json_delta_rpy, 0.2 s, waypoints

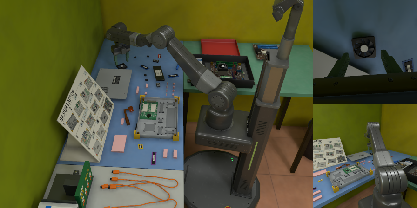R 719 -310 47, -1 0 -100, -69 -72 0, 68. Base. Camera 95 1314 1151, 18 -74 -65, -97 -24 0

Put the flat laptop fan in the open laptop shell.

{"arm": {"position": {"x": 1.7, "y": -1.8, "z": -7.9}, "rotation": {"roll": -0.2, "pitch": -0.3, "yaw": -0.1}}, "base": {"forward": -0.6, "left": 0.6, "turn_left": -0.1}}
